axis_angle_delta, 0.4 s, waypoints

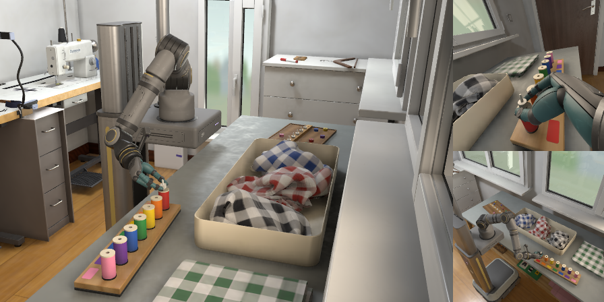R 226 -498 88, 87 6 -48, 7 -100 -1, 10, tips 15 23 104, 13 55 105, 6 37 53. Base. Camera 723 -1545 580, -28 91 -32, 95 30 2

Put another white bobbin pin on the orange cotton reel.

position: 0.2 0.6 5.7; rotation: -0.44 0.71 0.55 20.9; gripper: 1.5; thumb: -0.2 -0.4 0.0; index: 0.0 0.4 0.0; middle: 0.0 -0.1 0.9
base: 0.0 0.0 0.0
